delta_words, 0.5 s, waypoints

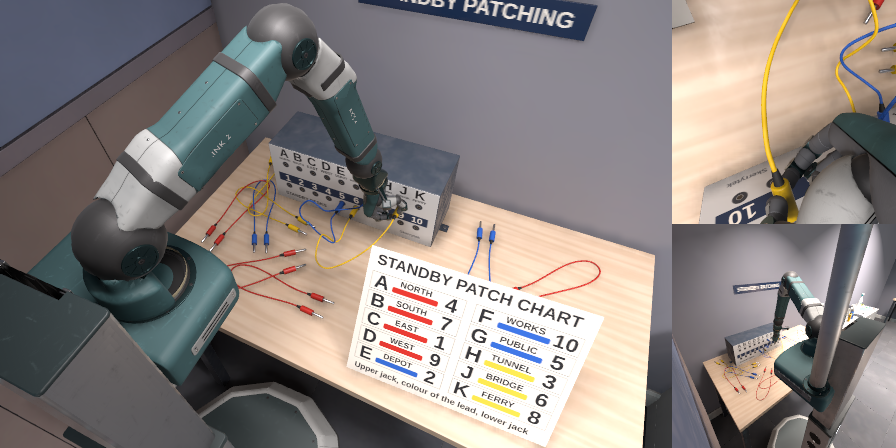R 120 831 741, 78 60 17, -62 76 18, 3, tips 19 34 106, 19 58 108, 6 45 62. Base. Camera 963, -3 76 65, 100 5 0

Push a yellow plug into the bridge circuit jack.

R right 10 up 1 away 12 tipaway 3 ccw 2 tipright 4 close 3t502516491i503484490m500500501 B500500500
